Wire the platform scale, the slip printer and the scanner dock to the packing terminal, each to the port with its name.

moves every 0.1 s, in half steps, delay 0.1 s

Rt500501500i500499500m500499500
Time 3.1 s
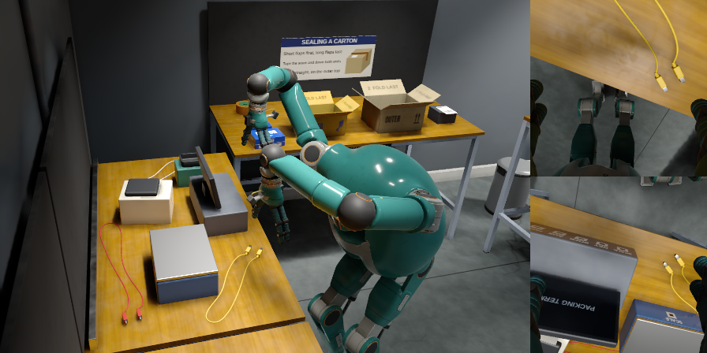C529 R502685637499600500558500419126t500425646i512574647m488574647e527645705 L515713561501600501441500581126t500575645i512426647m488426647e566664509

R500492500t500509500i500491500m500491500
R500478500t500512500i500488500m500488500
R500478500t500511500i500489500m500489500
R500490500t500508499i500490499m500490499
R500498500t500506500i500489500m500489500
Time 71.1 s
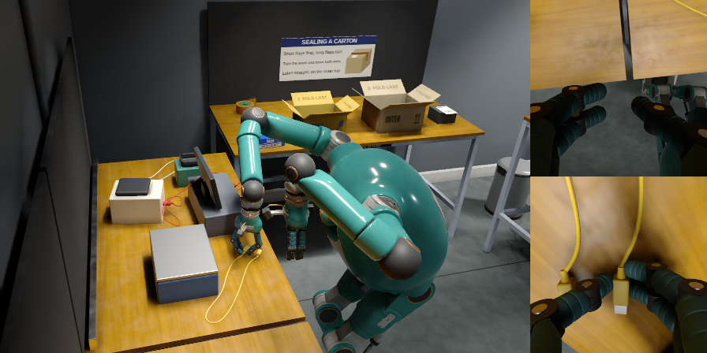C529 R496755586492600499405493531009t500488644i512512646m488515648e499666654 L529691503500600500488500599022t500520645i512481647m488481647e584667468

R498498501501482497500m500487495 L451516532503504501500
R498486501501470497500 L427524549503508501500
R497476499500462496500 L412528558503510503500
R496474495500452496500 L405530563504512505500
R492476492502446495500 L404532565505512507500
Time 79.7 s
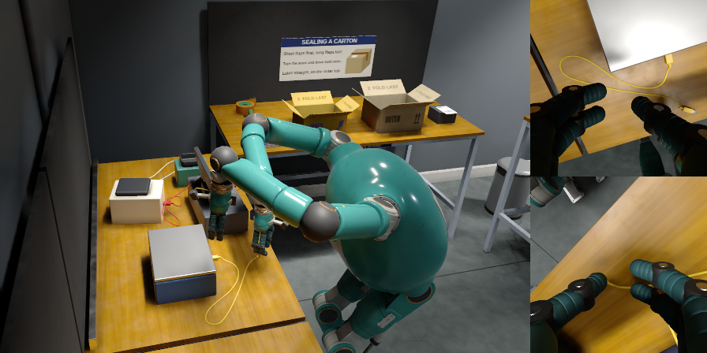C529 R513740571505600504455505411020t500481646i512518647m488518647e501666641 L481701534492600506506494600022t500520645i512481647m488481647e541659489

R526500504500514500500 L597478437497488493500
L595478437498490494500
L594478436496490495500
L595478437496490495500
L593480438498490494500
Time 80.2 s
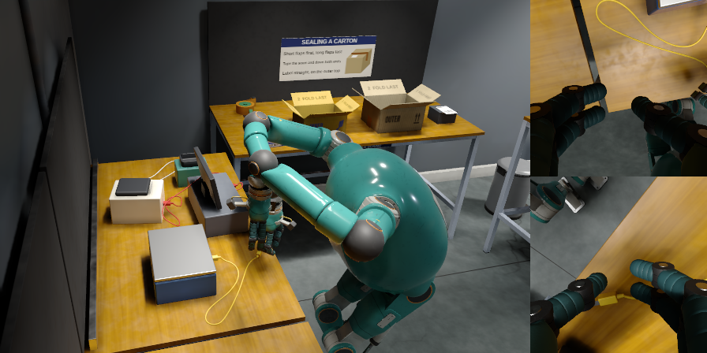C529 R518740572505600503447505415020t500481646i512518647m488518647e502665641 L508695516496600503495497600022t500520645i512481647m488481647e564661475

L588480441498490494500
L562486458498494494500
L532492478498496496500
L515494489
L512496493
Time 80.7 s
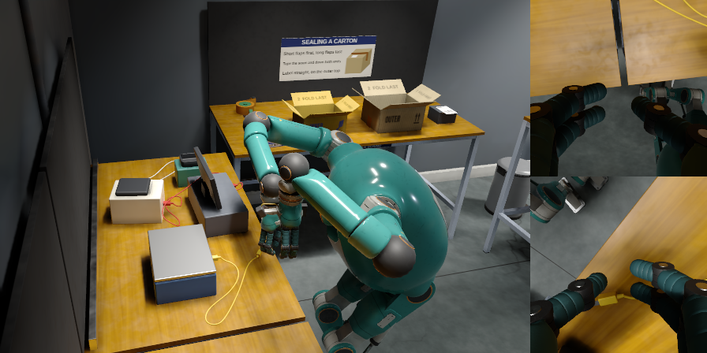C529 R518740572506600503447505415020t500481646i512518647m488518647e502665641 L525692505499600501489499599022t500520645i512481647m488481647e581666469

L513496490499498498500
L515496489
L511496491498498501500
L507500495
hold
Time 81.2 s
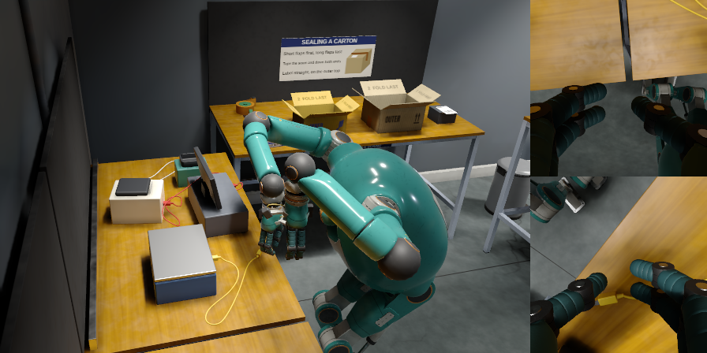C529 R518740572505600503447505415020t500481646i512518647m488518647e502665641 L529691503499600500487500599022t500520645i512481647m488481647e584667468

L500500500
hold
hold
B496495500
B490487500
B485479500
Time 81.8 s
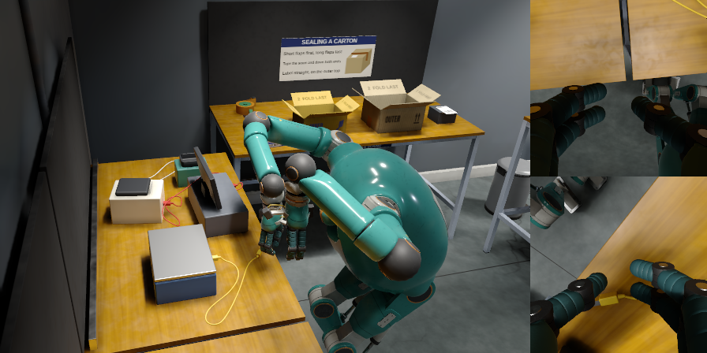C529 R519740573506600503447506415020t500481646i512518647m488518647e502665642 L530691504499600500487500599022t500520645i512481647m488481647e585668469

R502498506498502501500 B482475500
B482475501
B486480501
B492488500
hold
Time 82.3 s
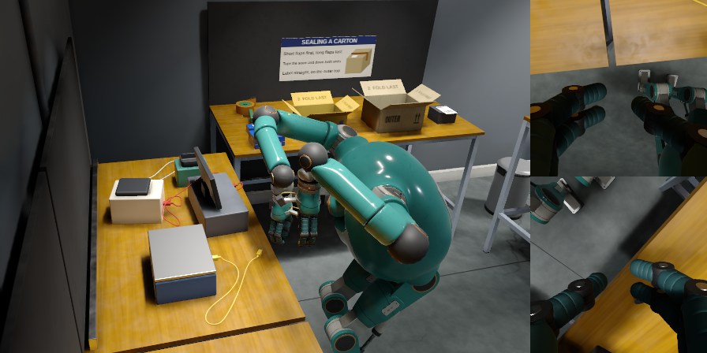C529 R526739587505600502446505416020t500481646i512518647m488518647e509665655 L538690518499600500487500599022t500520645i512481647m488481647e592668482

hold
hold
hold
hold
hold
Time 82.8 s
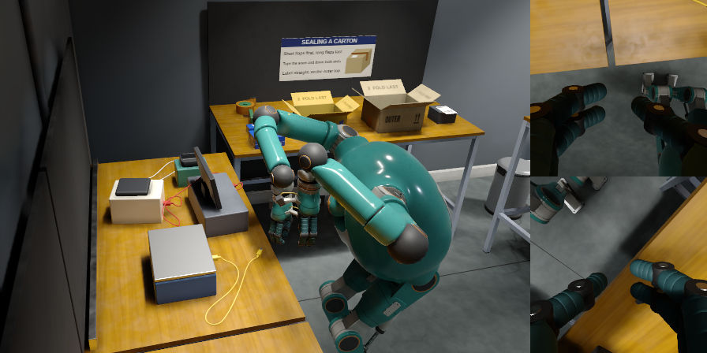C529 R526740586505600503446505416020t500481646i512518647m488518647e510665656 L537691517499600500487500599022t500520645i512481647m488481647e592668483

hold
R496500500500508500500
R491500499501520502500
R485498500501530502500
R480498500499538503500
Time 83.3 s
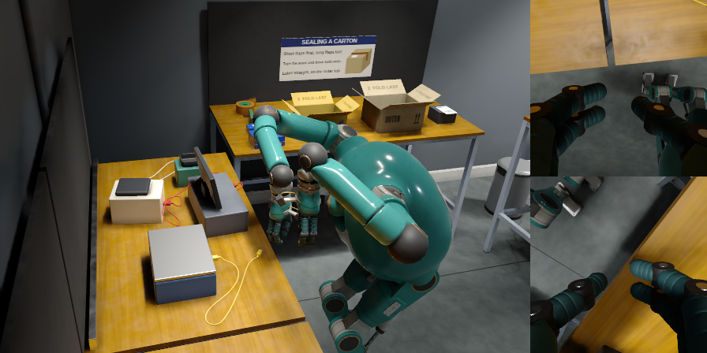C529 R525740586505600502438505422020t500481646i512518647m488518647e510664656 L537691518499600500487500599022t500520645i512481647m488481647e592668483

R474498500499548503500
R472498501502554504500e505486502
R471500499502558504500e507482501
R473500498500558504500
R471500499500558504500
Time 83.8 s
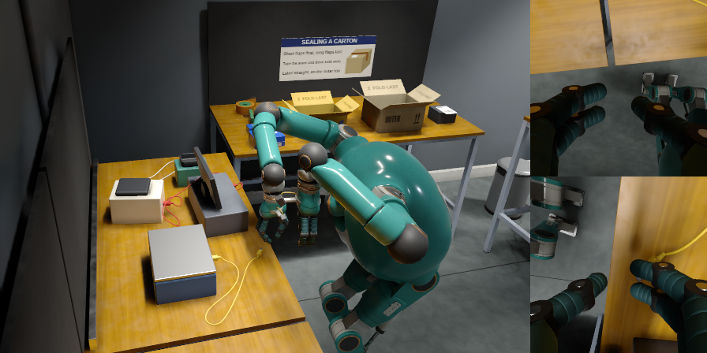C529 R517739586503600500406503466020t500481646i512518647m488518647e511661658 L537691517499600500487500599022t500520645i512481647m488481647e592668483

R471500499500558504500
R472502501502558504500
R476504499502556504500e507488495
R480506500502548504500
R485508500499540503500
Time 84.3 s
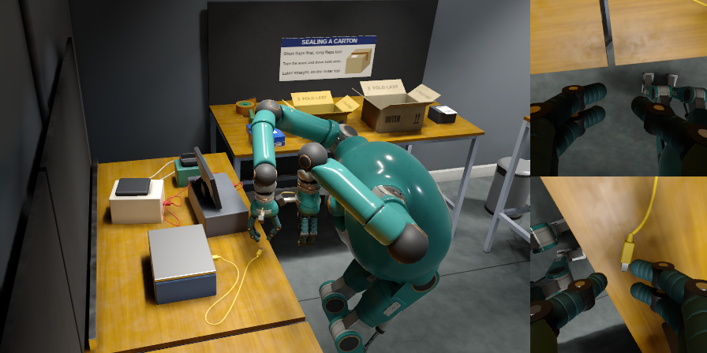C529 R510740586501600500401501514020t500481646i512518647m488518647e512660657 L537691518499600500487500599022t500520645i512481647m488481647e592668483

R491510499499530503500
R496512500501520502500
R500508500500510500500
hold
hold
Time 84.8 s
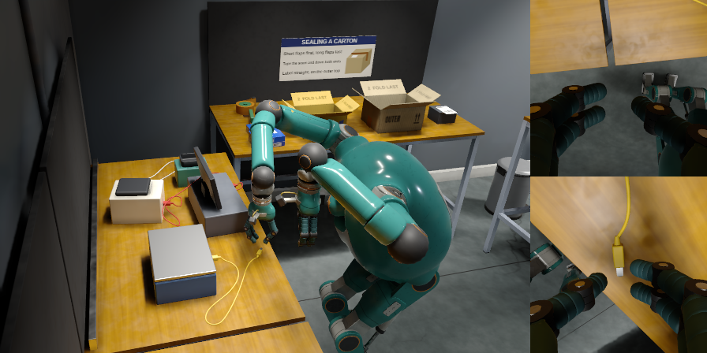C529 R508742586500600500406500535020t500481646i512518647m488518647e512659656 L537691517499600500487500599022t500520645i512481647m488481647e593668483

R501512493507498506500t500504500i500496500m500496500
R503526486511498510500t500504499i500497499m500497499
R507534480514496513500t500503500i500497500m500497500
R507540480517496514500t500504499i500497499m500497499
R504538485512498512500t500508497i500494498m500494498e517514447
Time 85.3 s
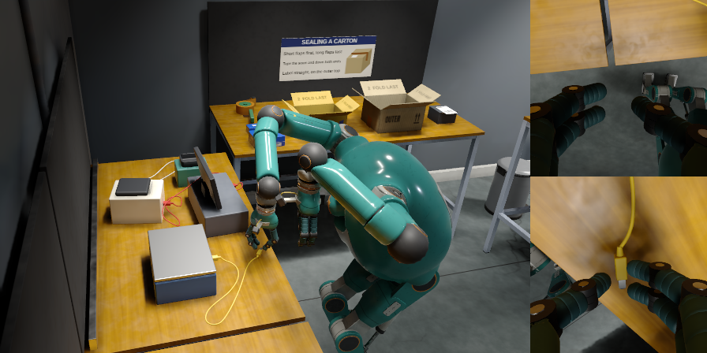C529 R509749582491599510406488532012t500485645i512515646m488515646e515662644 L537691517499600500487500599022t500520645i512481647m488481647e593668483

R502530490505498507500t500499500i500499500m500499500e509512470
R500516496t500497501m500501501e503506488
R500510500500500500500m500503502e502502495
R497510503
R492508506496500500500m500504503
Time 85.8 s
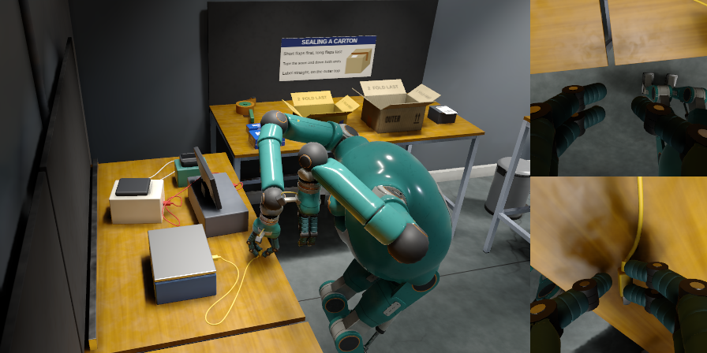C529 R509753581487598513406484531010t500485645i512513646m488511644e517663640 L537691518499600500487500599022t500520645i512481647m488481647e592668483

R490508507492498497500m500505504
R488510507491498493500m500508504
R488512507491498495500m500511505
R488514507493500499500m500513506
R490518507493500499500m500516507
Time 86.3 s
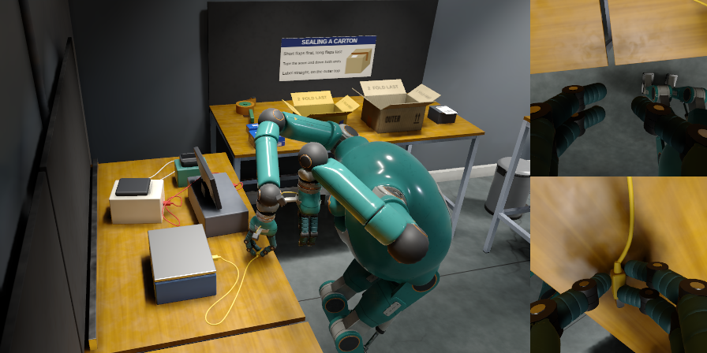C529 R507752582489599506406488531008t500485645i512513646m488506642e514663645 L538691518499600500487500599022t500520645i512481647m488481647e592668483

R490522507492500497500m500517508
R495522504495498493500m500514505
R498512501497500493500m500499500
R498512501m500491497
Rt500504499i500496499m500487496
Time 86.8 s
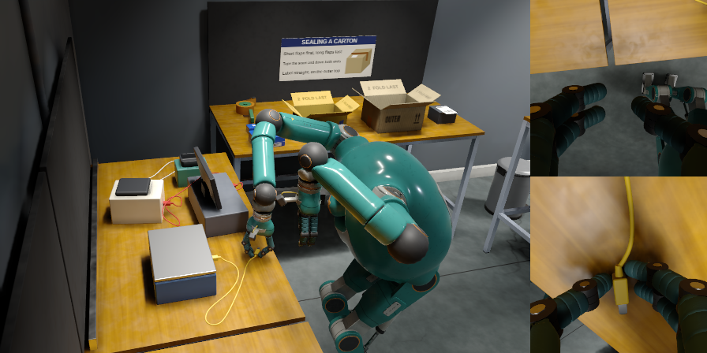C529 R505755583492600502405492532015t500486645i512513646m488522649e512665649 L538691518499600500487500599022t500520645i512481647m488481647e592668483

Rt500509497i500493498m500484495
Rt500510496i500491496m500487495
R496510502i500492497
hold
hold
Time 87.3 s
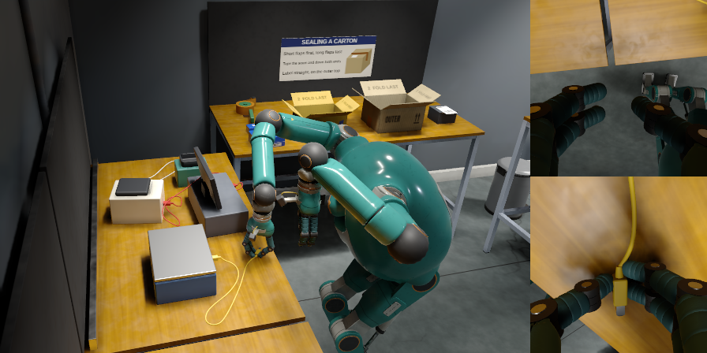C529 R506755583493600501405493531007t500488643i512511646m488513647e512665649 L538691518499600500487500599022t500520645i512481647m488481647e592668483

Rt500507498i500494498m500491497
Rt500501500i500500499m500498498
Rt500493502i500506501m500505500
Rt500491502i500508501m500507500
Rt500490503i500508501m500506500
Rt500489503
Rt500488503
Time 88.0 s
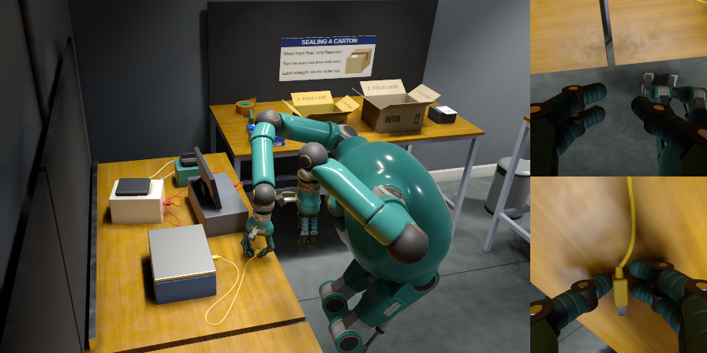C529 R505755583493600501405493532017t500486643i512519647m488519647e512665649 L537691518499600500487500599022t500520645i512481647m488481647e592668483

Rt500487504i500501500
Rt500487504
Rt500486504i500499500
R504500500t500485505m500499500
R504486500t500484505
R505468502501498497500t500497502i500499500
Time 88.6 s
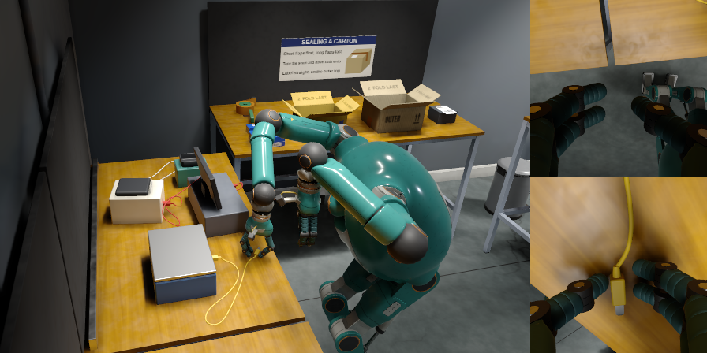C529 R505755583493600501405493532023t500480645i512520647m488520646e512665649 L537691518499600500487500599022t500520645i512481647m488481647e592668483

R506448504499498494500t500510497i500496499m500496499
R509446505498500490500t500518495i500492498m500493498
R509458505498502490500t500505499i500499500m500499500e502482519
R506474504t500503499i500498499m500498500e503486512
R503488501499500498500t500496501i500503501m500503501e501494506
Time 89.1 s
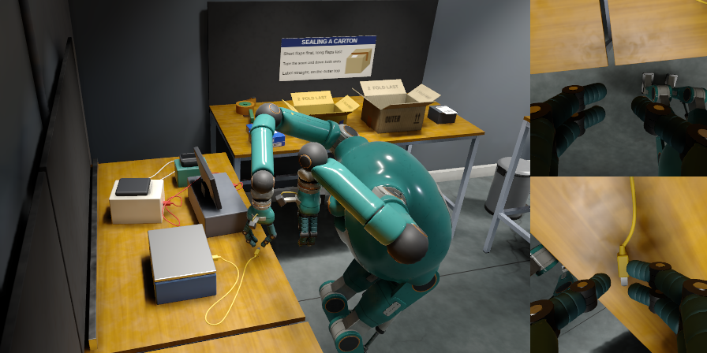C529 R507743584499600500405499531013t500485644i512515646m488516645e512661654 L537691518499600500487500599022t500520645i512481647m488481647e592668483

Rt500497501m500502501e501498502
hold
hold
R500512496504500505500t500501500i500499500m500499500
R501528493511498510500t500505499i500496499m500496499
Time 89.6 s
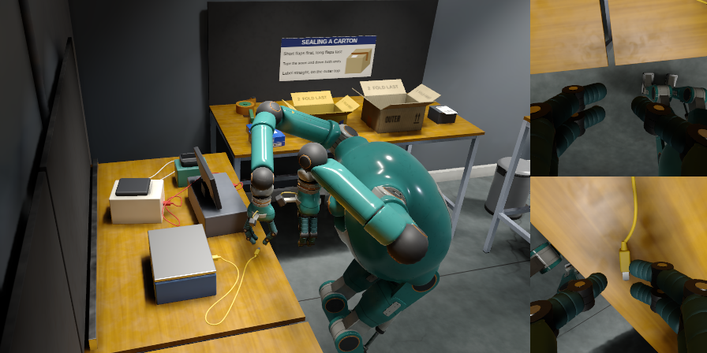C529 R508742584500600500405500531020t500481645i512517646m488518647e512660654 L537691517499600500487500599022t500520645i512481647m488481647e592668483

R502538490514498513500t500501500i500499500m500499500
R500542489515498515500t500505498i500496499m500496499
R501538491512498512500t500501500i500499500m500498500
R500530496507500506500t500503499i500498499m500498499
R499518498t500507498i500495498m500495498
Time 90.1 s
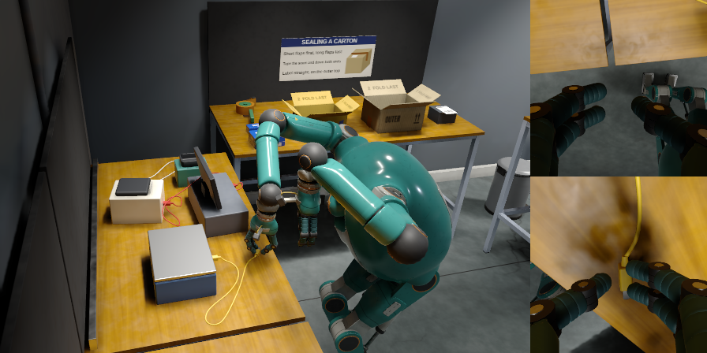C529 R508752582489599512405486529012t500485644i512514646m488514646e515663642 L537691517499600500487500599022t500520645i512481647m488481647e592668483

R500512500500500500500t500500501i500500501m500501501
R498510501498500501500t500503499i500498499m500497500
R494508502496498500500t500506497i500494498m500494499
R491508504491498495500t500509496i500492497m500493499
R490510507491498493500
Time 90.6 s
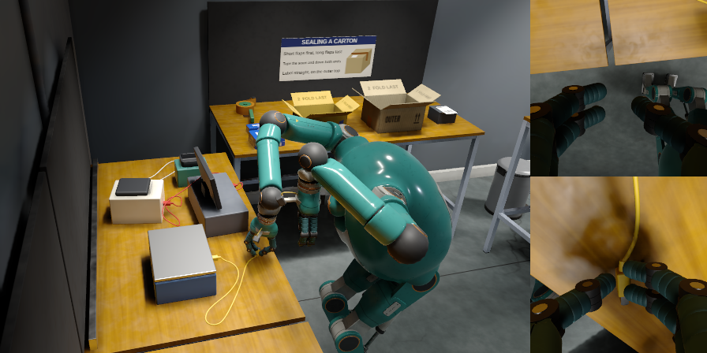C529 R507753582487598512406484529003t500490643i512511645m488511643e515663642 L537691518499600500487500599022t500520645i512481647m488481647e592668483

R492512506489498496500t500491504i500506503m500506504
R489514505491500499500t500487506m500508505
R487518506493500499500t500486506i500507503m500511506e494502511
R489524505494500496500t500486506m500512506e492508512
R492528506498500494500t500486506m500504501
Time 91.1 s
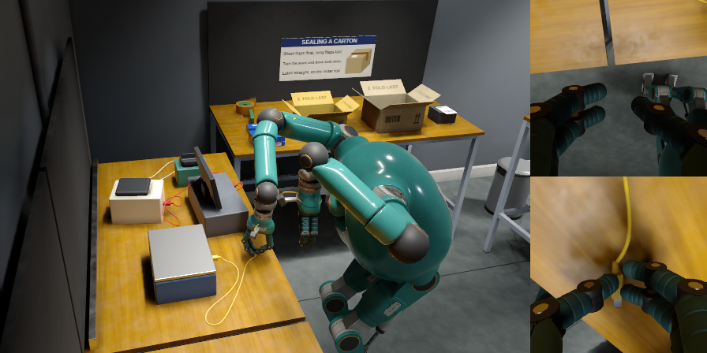C529 R505752583489599503405488529004t500491642i512512646m488512646e513663648 L538690518499600500487500599022t500520645i512481647m488481647e593668483

R493532505499500492500t500489505i500497500m500496499
Rt500496503i500497499m500493498
R494532502t500501501i500494498m500491497
Rt500505500i500492497m500490496
Rt500504500i500493497
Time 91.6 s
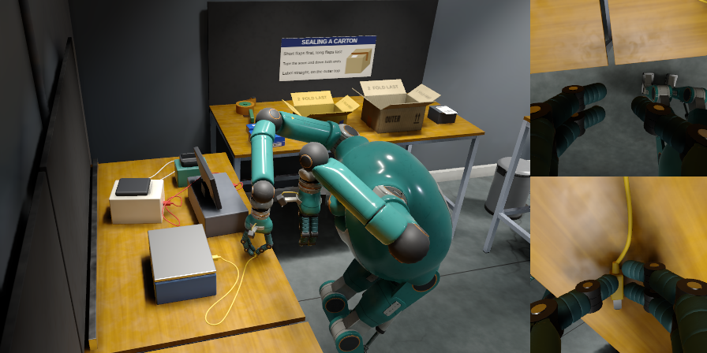C529 R505753583494600501405494529002t500492641i512510646m488511646e512665650 L538691518499600500487500599022t500520645i512481647m488481647e593668483

Rm500491496
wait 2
Rt500502501m500495499
Rt500500501i500501500m500500501
Rt500498500i500502500m500501500
Rt500497500i500503500m500503499
Rt500495501i500504500m500503499
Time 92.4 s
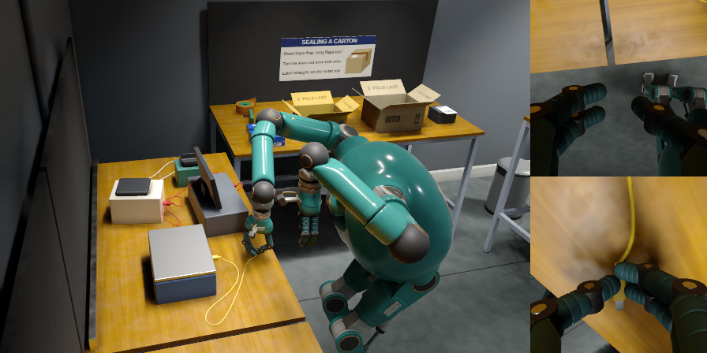C529 R505753583493600501405493529000t500493639i512505643m488513647e512665649 L538691518499600500487500599022t500520645i512481647m488481647e593668483

Rt500491505i500509502m500506500
Rt500486508i500511503
Rt500482510i500510503
Rt500478511
Rt500476510m500501500
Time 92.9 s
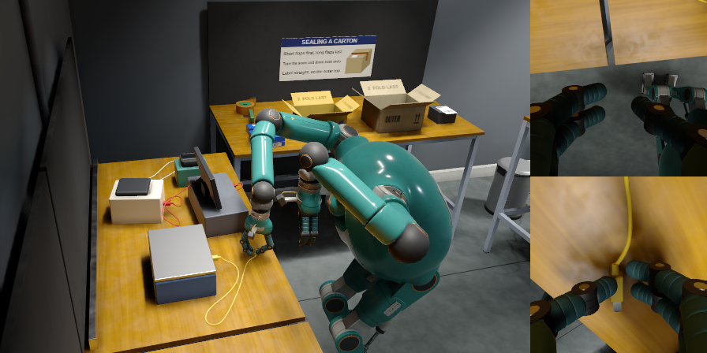C529 R504753583493600501405493529011t500490638i512516646m488519646e512665650 L538690518499600500487500599022t500520645i512481647m488481647e592668483

R497518503t500474510i500502500
R501506502t500473509
R502486504501500497500t500495503i500499500m500499500
R506450504498500494500t500515496i500495499m500496499
R509446507497500493500t500519495i500494499m500495499
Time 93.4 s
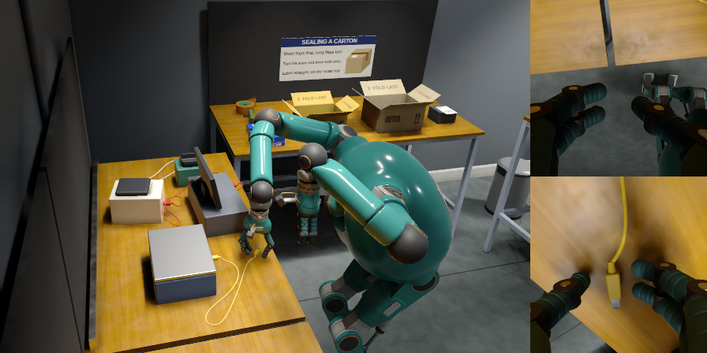C529 R504752583494600502405494529037t500466649i512519646m488520646e512664651 L537691517499600500487500599022t500520645i512481647m488481647e592668483

R509456505499500492500t500506498i500501500m500500501
R506474504499500494500t500505498i500498499m500497499
R503490501t500499501i500503501m500502501
hold
R500500500
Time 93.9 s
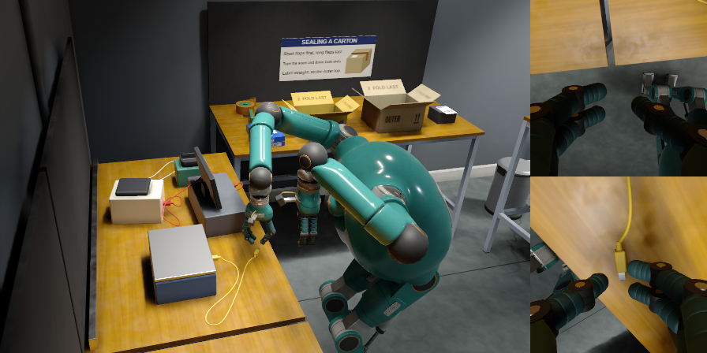C529 R506742584500600500404500529017t500482644i512516646m488516646e512661655 L537691517499600500487500599022t500520645i512481647m488481647e592668483

Rm500501500
R497508499501500497500t500501500i500499500m500498500
R490520498503498492500t500506498i500496499m500495499
R486532493504496485500t500502499i500499499m500498499e492534482
R483538490506494482500t500506498i500495499m500495499
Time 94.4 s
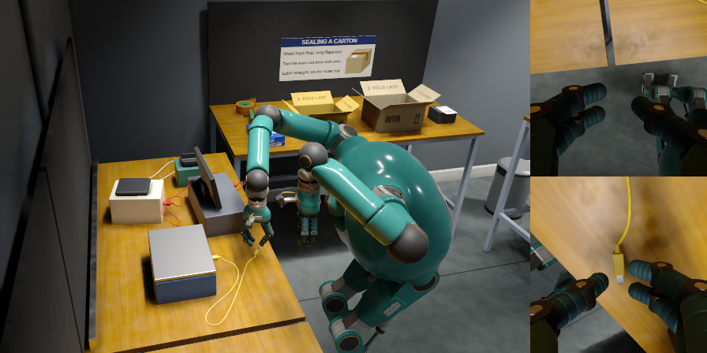C529 R504745584504600501404503528015t500484645i512516646m488515646e511663654 L537691518499600500487500599022t500520645i512481647m488481647e593668483

R484538494505494487500t500500501i500499500m500499500
R492534497503496492500t500505499i500496499m500496499
R497522499t500497501i500502501m500501501
Rt500498501i500501501
R502506499500500500500
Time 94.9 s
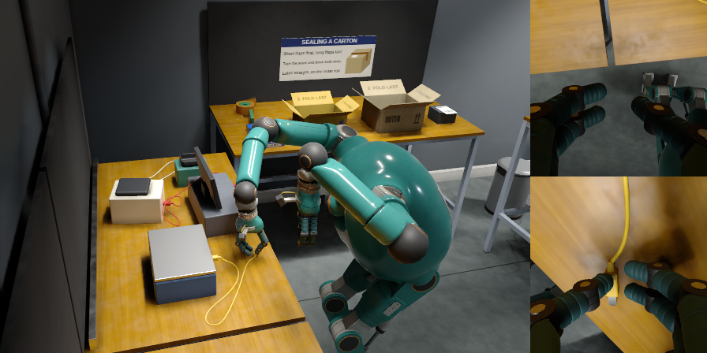C529 R502752583513599505404511525010t500486644i512514646m488513646e509672649 L537691518499600500487500599022t500520645i512481647m488481647e593668483

R510510498499500498500
R514512496498500496500t500497502
R512512497499500494500
R508510499t500496503
R506508499
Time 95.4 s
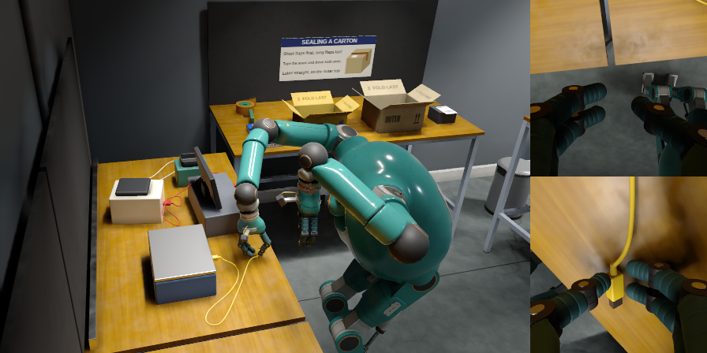C529 R505753582516599504404515525014t500483646i512515647m488514647e509674649 L538691518499600500487500599022t500520645i512481647m488481647e593668483

R508506499501500506500
R510504498502500510500t500501500
R508508499502500510500t500501499
R504512498t500502499
R504512498t500502499
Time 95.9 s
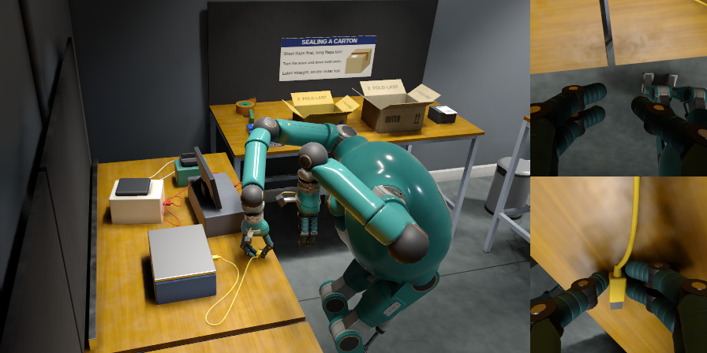C529 R506755582510599505404508525014t500483647i512514646m488514647e510672648 L537691518499600500487500599022t500520645i512481647m488481647e593668483

Rt500505499i500498501m500497500
hold
Rt500501500m500499500
Rt500502499i500501501
Rt500507497i500499500m500495498
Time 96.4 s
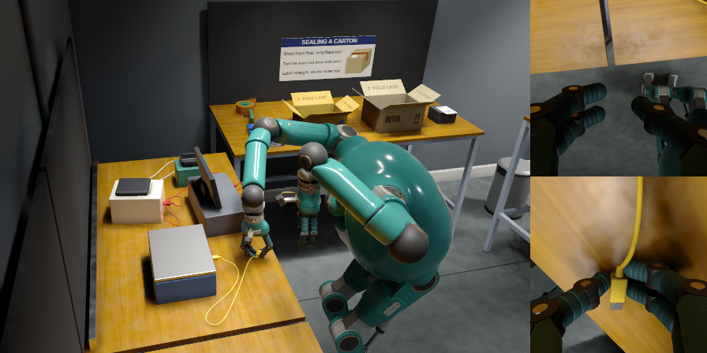C529 R506755582509599505404508525011t500485646i512513645m488514647e510672648 L537691518499600500487500599022t500520645i512481647m488481647e593668483

Rt500512495i500495499m500491497
Rt500515494i500493498m500489496
Rm500489496
Ri500493498
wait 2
R504502500501490497500
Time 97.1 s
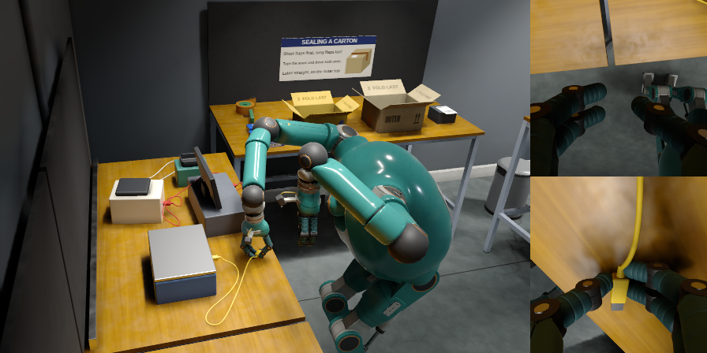C529 R506755582509599505404508525008t500488645i512512645m488513647e510672648 L537691518499600500487500599022t500520645i512481647m488481647e593668483

R506496499502480499500
R504484498501470502500e506488493
R503472501499460503500e505480502
R502470506499450503500e502484506
R504472509499444503500e502482510 L498502505
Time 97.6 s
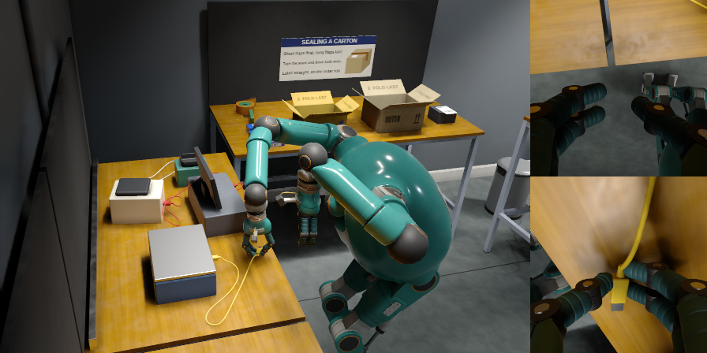C529 R507752582507600507400506503008t500488645i512512645m488513647e511670648 L537691517499600500487500599022t500520645i512481647m488481647e593668483

R507478512497442503500 L487508525502498499500
R511478515497442503500 L474514550504498500500
R511486519497442503500 L459524576508496499500
R511488519496442502500 L451528593510494498500
R513492520496440502500e496490530 L447530599510494498500
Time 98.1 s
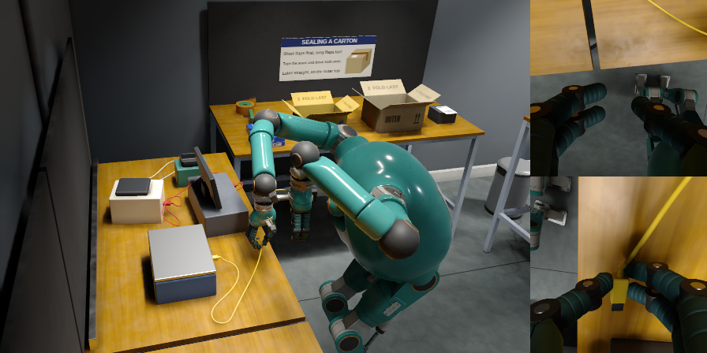C529 R509745586498600506413501450008t500488645i512512645m488513647e510666653 L532694528500600503485497599022t500520645i512481647m488481647e585665485

R515494524496440502500e497488534 L446532602511496500500e425474532
R516496526494442502500 L448532601511496500500
R517498525494442502500 L448530603511494500500
R516500528496440502500 L447530604511494500500
R516500526496440500500 L446530602511494500500e423490555
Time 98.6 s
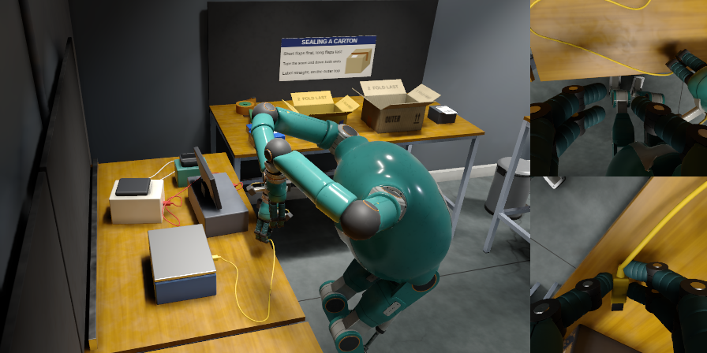C529 R513744592493600499454496411008t500488645i512512645m488513647e508664663 L517702556501599512480489597022t500520645i512481647m488481647e563659494

R518502527494442501500e495502544 L446530602511494500500e426492560
R517502530494442501500e497502545 L446530602511494500500e427500564
R515500530494442502500 L448530601511494500500e431506567
R514502533494442502500 L448532601511494500500e434510570
R513502545496442500500 L446530602511494500500e437514575
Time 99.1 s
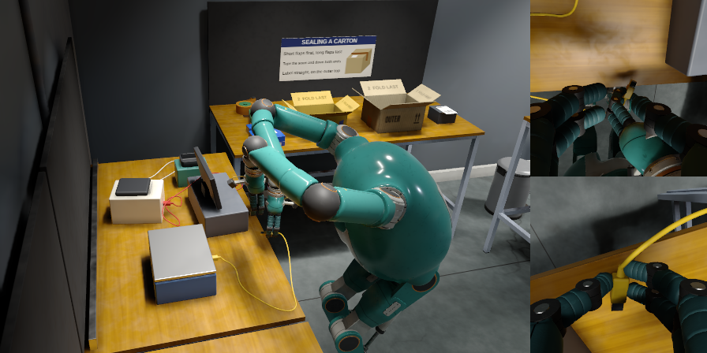C529 R517744600493599490509491401008t500488645i512513645m488513647e507666676 L502711584502598521474480595022t500520645i512481647m488481647e542658511

R506504559496448500500 L447532599509494501500e444516576
R491504585498466501500 L448534601509494501500e446522582
R475502604500486500500 L450532597511496500500e452526581
R461504602 L456534584510496498500e465526570
R451504584 L465534565506496499500e474528555
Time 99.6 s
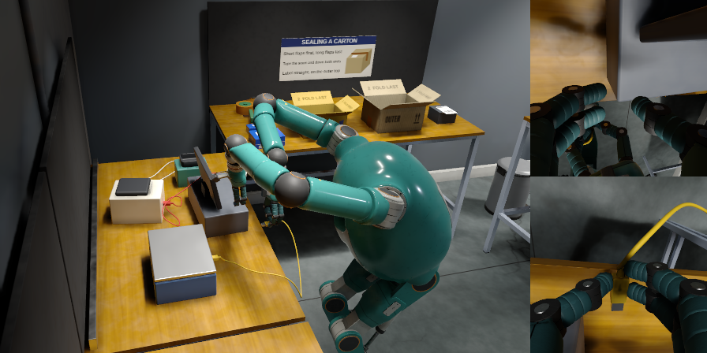C529 R516745619496599485546488412008t500488645i512513645m488513647e510668700 L486719613502595530469472591022t500520645i512481647m488481647e526664534

R452502555 L479528537505496502500e483522531
R458502533 L491526515e494514507
R474502516500500500500 L500536504e496514500
L505544502502500499500
L504538500
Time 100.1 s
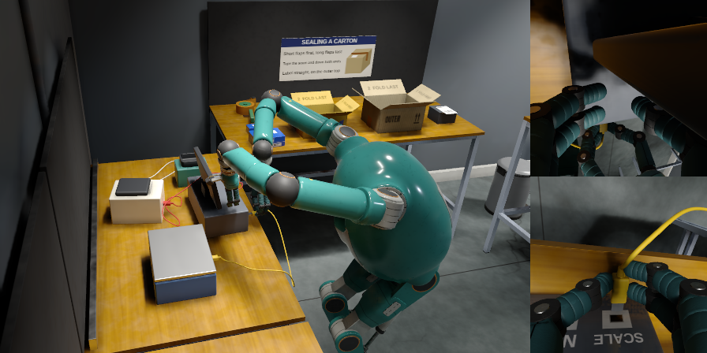C529 R505746634497599484546488412008t500488645i512513645m488513647e516670715 L481728623501594533467469589022t500520645i512481647m488481647e522669542

L504528498
L503520501
Li500496502
Li500494503
hold
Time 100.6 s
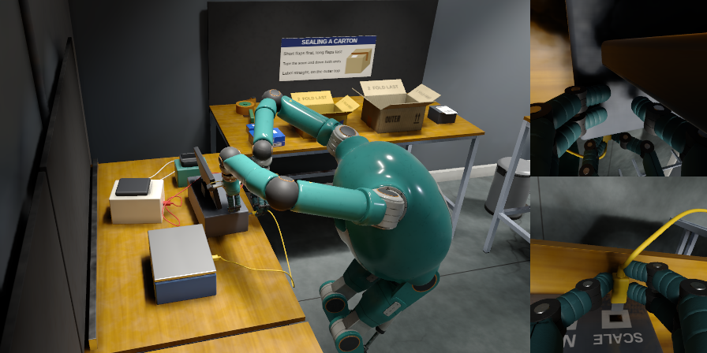C529 R505746634497599484546488412008t500488645i512513645m488513647e516670715 L482733622501594534466468589019t500520645i512485644m488482646e521671541

Li500493504m500498502
Li500492505
Li500491505m500497502
R496500500 Li500490505
hold
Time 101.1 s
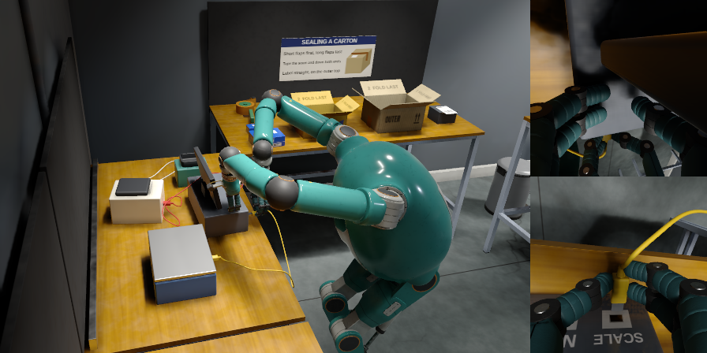C529 R505746634496599484546488412008t500488645i512513645m488513647e516670715 L482733622501594534466469589020t500520645i512485645m488482646e521671541

Li500489505
Li500488505m500497501
hold
Li500487505
R494502501
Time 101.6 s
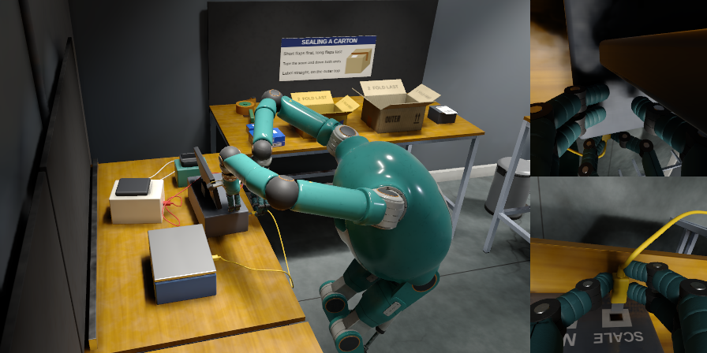C529 R505746634496599484546488412008t500488645i512513645m488513647e516670714 L482732622500594534466468589021t500520645i512484645m488481647e521671541

R487502495 Li500486505
R484502494
R485500496 Li500485505
R488500497
R490500498 Li500484505
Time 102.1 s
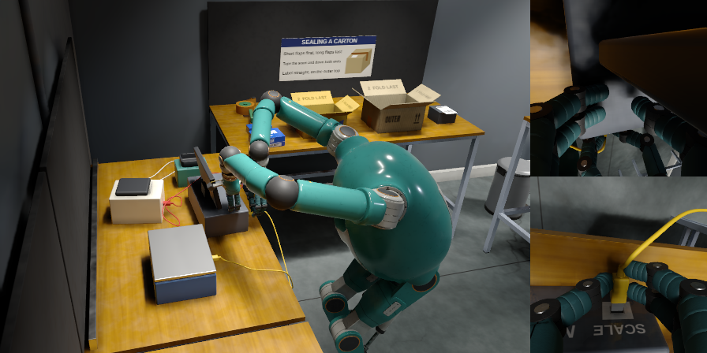C529 R502746632496599484546488412008t500488645i512513645m488513647e515671713 L482732622500594534466468589021t500520645i512483646m488481647e521671541

R493502499 Li500484505
Li500483505
R496500500
Li500482505
hold
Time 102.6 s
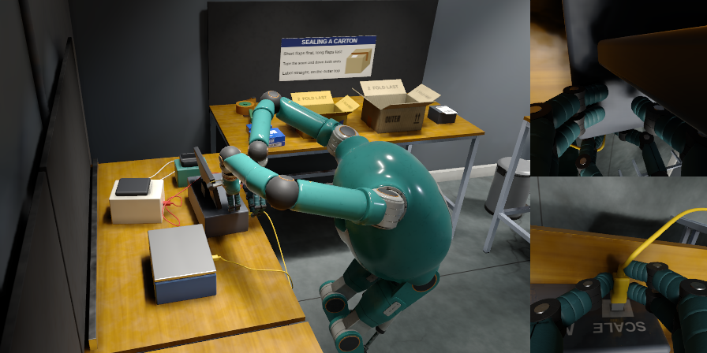C529 R501746632497599485546488412008t500488645i512513645m488513647e515671713 L482732623500594534467468589021t500520645i512483646m488480647e521671541

Lm500499500
R493500499t500518491i500488496m500484494 Li500481506
R486500497t500528484i500480491m500476489
R481502495t500529482i500479490m500475488
R480500493 Li500480506m500501500
R477500492t500527483i500481491m500476488 Li500480505
R473500492
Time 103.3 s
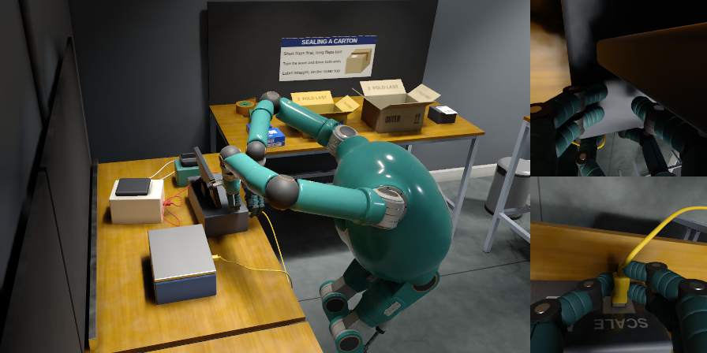C529 R500746632497599485546488412007t500489645i512512645m488513647e514671712 L482732623500594534467468589022t500520645i512482646m488480647e521671541

R467500490t500528483i500480490m500475488 Li500480505
R469500489
R465500489t500529482i500478490m500474487 Li500479505
hold
R470500491
